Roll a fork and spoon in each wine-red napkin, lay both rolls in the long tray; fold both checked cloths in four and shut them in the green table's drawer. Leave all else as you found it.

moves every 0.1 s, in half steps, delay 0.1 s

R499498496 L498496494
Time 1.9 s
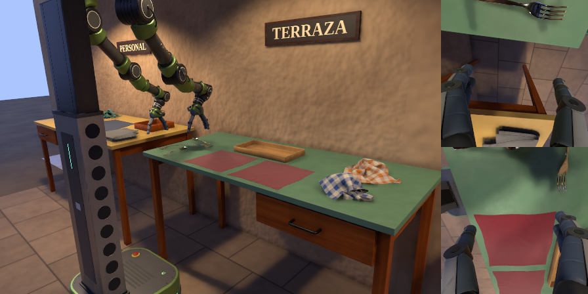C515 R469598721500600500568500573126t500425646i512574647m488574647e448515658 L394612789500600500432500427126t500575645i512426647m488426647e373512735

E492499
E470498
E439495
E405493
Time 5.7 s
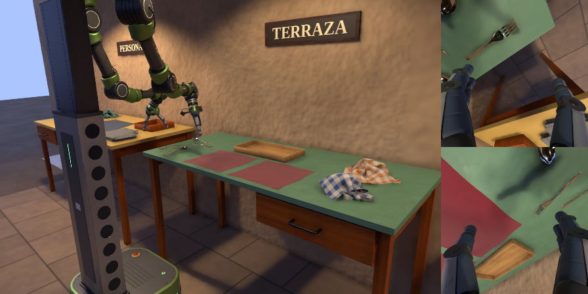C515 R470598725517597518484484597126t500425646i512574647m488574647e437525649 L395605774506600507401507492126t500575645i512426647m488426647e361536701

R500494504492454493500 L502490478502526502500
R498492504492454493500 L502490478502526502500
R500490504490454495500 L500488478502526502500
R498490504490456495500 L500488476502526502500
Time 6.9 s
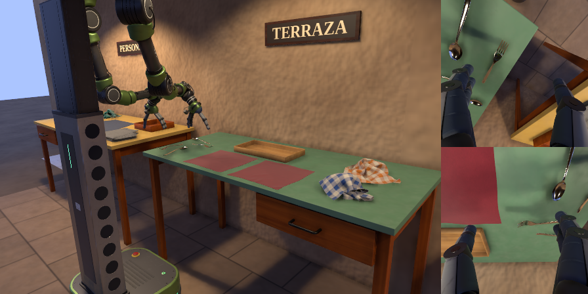C515 R470595728511598514420500560126t500425646i512574647m488574647e433528646 L395600764506600507406503534126t500575645i512426647m488426647e354540687

R498490504490456497500 L502490478502526502500
R498492506490456497500 L502490478502526502500
R498492506492454495500 L502490478502524500500
R500492506492454497500 L502490478502522500500
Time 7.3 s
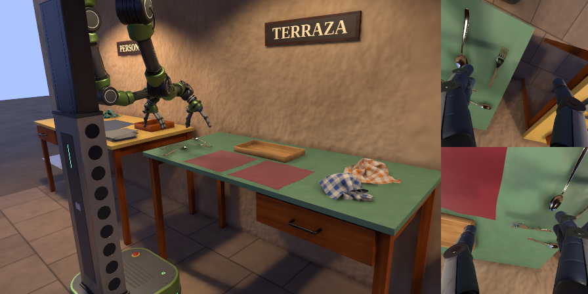C515 R469594729510599512408505538126t500425646i512574647m488574647e432529645 L395599761506600507412502547126t500575645i512426647m488426647e352541684

R500490506494454498500 L502488478500520500500
R501488508494454498500 L504488478500518502500
R501490508494454500500 L505488480500518502500
R501490510494454500500 L505488482502516502500
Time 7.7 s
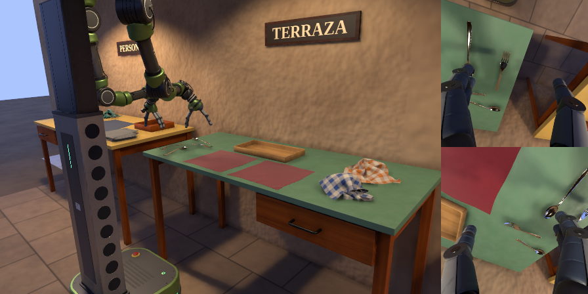C515 R469593731508599510401507512126t500425646i512574647m488574647e431530643 L396597758506600506418501557126t500575645i512426647m488426647e349541680

R501490510494456502500 L505488482502516500500
R501488510494456502500 L505488482502514500500
R501488510494454502500 L505486482502516500500
R501488510494454502500 L505486480500516500500
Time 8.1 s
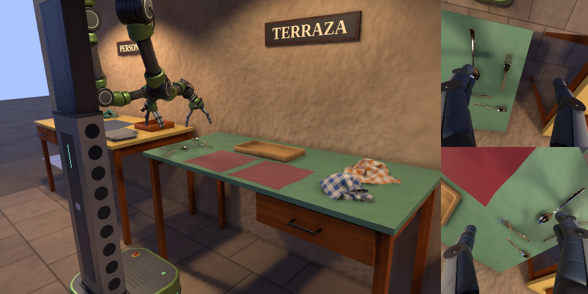C515 R469591733505600508401506487126t500425646i512574647m488574647e432531641 L397595755506600507423500564126t500575645i512426647m488426647e347542678

R501488510496454502500 L505486480500516500500
R501488510496454502500 L505488480500514502500
R501490510496454502500 L505488482502514502500
R501490510494454502500 L505488482502514502500
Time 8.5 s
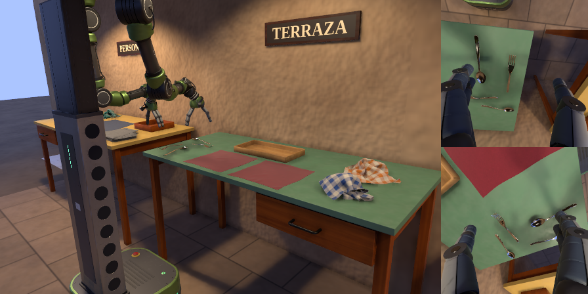C515 R470590735502600505408504461126t500425646i512574647m488574647e433531640 L398594752506600506429500570126t500575645i512426647m488426647e346542676

R501488510494456502500 L505488482502516500500
R501488510494456502500 L505488482502516500500
R499488510496460502500 L505488484500514500500
R499490508496464500500 L505488484500512500500
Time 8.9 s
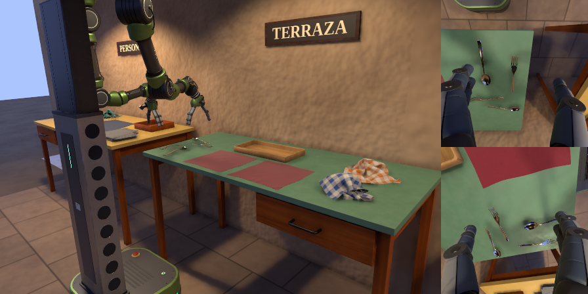C515 R470588736501600502420502439126t500425646i512574647m488574647e434531641 L399592750506600507435499576126t500575645i512426647m488426647e344542674

R500492506498472500500 L503490488500510500500
R500496502498480500500 L503494490
R500496500
L500498496
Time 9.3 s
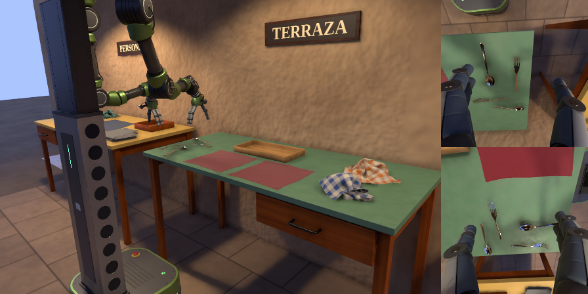C515 R470587738500600500431501428126t500425646i512574647m488574647e435530641 L399591748506600506439499580126t500575645i512426647m488426647e343542673

R500498498500498500500
hold
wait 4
R498498494 L498496496
hold
